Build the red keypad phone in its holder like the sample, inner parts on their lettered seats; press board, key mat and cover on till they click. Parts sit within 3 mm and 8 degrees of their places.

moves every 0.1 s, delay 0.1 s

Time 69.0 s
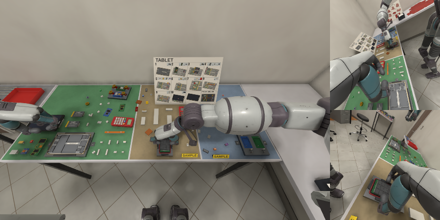C553 R502658315502600497400502507025t524526634i525590636m509555592e637578302 L384609309500600500406500466008t524462633i526421635m509446593e333539196 E500553

R500501502502500501500t500500499i500500499
R500501501502500501500t500503499i500498499m500500497
R500502501t500498500i500497500m500500501
R500501501501500501500t500503500m500500501
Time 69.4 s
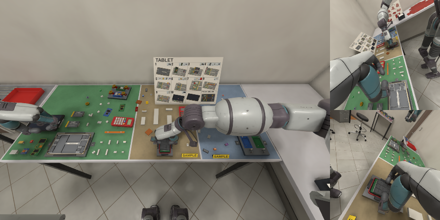C553 R502659316501600499400501507018t524531633i525585635m509555591e638579302 L384609309500600500406500466008t524462633i526421635m509446593e333539196 E500553

Rt500503500
Rt500504500
Rt500499500i500499500
Rt500501499i501496499m500500498
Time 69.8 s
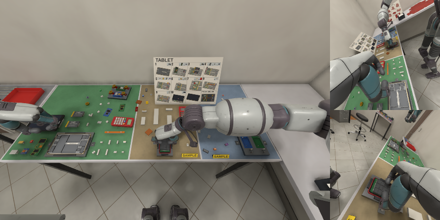C553 R502659316500600500400500507015t524533633i526582635m509555593e638579301 L384609309500600500406500466008t524462633i526421635m509446593e333539196 E500553

Rt500501500i500499500m500500501
R500501500t500501500i500499500m500499500
R500503500t500501500i500502500m500500501
R500506500t500501500
